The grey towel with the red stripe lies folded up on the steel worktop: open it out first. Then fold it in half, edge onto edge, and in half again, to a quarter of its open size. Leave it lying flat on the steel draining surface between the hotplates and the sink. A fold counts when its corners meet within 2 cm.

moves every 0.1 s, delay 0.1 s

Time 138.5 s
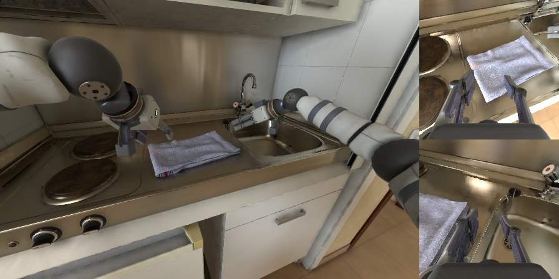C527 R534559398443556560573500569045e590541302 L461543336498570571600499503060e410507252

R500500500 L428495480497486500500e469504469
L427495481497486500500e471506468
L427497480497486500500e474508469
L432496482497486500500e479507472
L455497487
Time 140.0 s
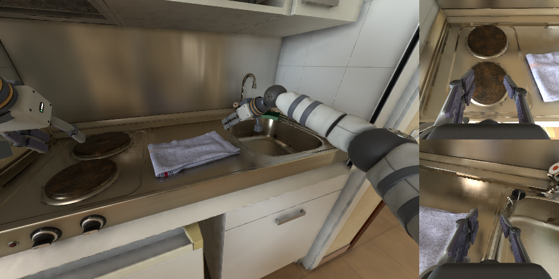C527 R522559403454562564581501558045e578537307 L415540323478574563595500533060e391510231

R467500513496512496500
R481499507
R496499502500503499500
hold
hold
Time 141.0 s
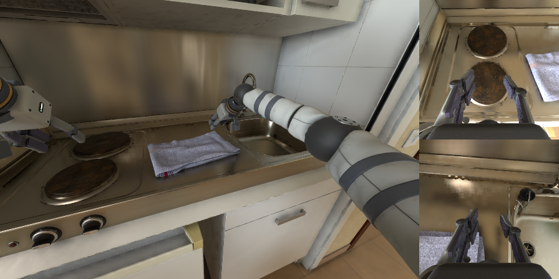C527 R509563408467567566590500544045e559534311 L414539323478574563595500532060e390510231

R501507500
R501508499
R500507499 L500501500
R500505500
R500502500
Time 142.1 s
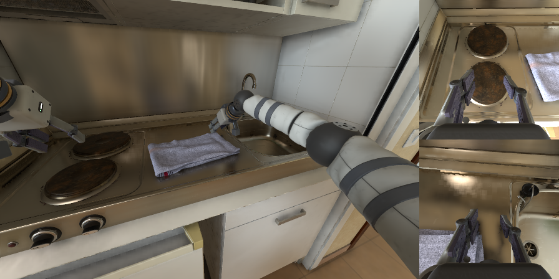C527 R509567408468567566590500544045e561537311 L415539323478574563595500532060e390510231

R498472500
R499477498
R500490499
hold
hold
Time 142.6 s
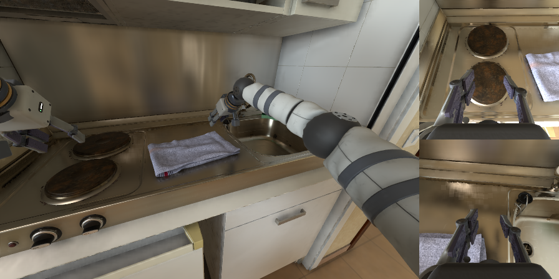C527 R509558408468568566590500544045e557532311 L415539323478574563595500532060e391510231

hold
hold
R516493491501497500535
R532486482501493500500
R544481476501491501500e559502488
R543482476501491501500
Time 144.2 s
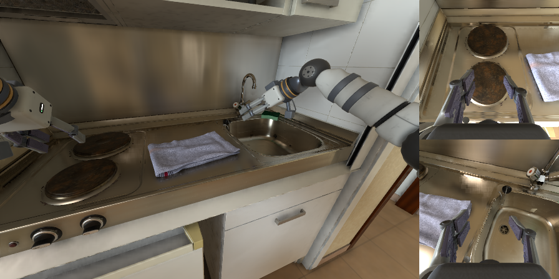C527 R542544389452564560578500563080e595532298 L414540323478574563595500532060e391510231

hold
hold
hold
hold
hold
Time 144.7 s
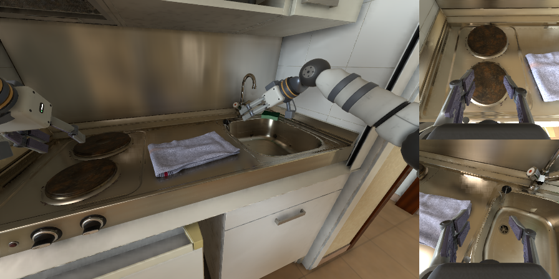C527 R542544389452564560578500563080e595532298 L414540323478574563595500532060e390510231

done
